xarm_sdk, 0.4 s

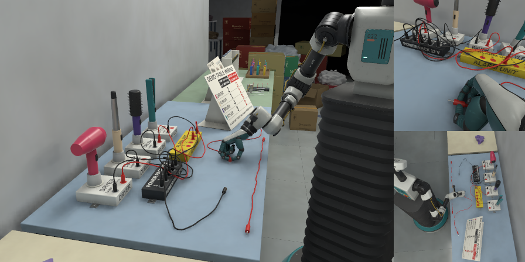R 321 -405 801, 42 24 -87, 50 -87 0, 1, tips 15 34 108, 18 55 110, 7 45 63, -10 43 56, -22 41 51. Base. Camera 1309 335 1379, -69 -64 -34, -68 73 0
arm.set_servo_cartesian([320.5, -405.2, 801.2, -179.9, -29.2, 29.8])
arm.set_gripper_position(9)
arm.move_thumb(14.7, 34.1, 107.7)
arm.move_index(18.4, 54.9, 109.9)
arm.move_middle(6.6, 45.3, 62.9)
arm.move_ring(-10.3, 43.2, 56.2)
arm.move_little(-22.1, 41.3, 50.9)
base.move(0.0, 0.0, 0.0)

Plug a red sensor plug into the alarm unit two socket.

arm.set_servo_cartesian([320.1, -405.6, 800.0, -179.9, -29.0, 29.7])
arm.set_gripper_position(138)
arm.move_thumb(16.2, 24.6, 107.8)
arm.move_index(19.2, 67.3, 108.0)
arm.move_middle(6.6, 43.8, 68.8)
arm.move_ring(-10.2, 42.3, 59.0)
arm.move_little(-21.3, 39.8, 53.7)
base.move(-0.1, -0.2, 0.0)
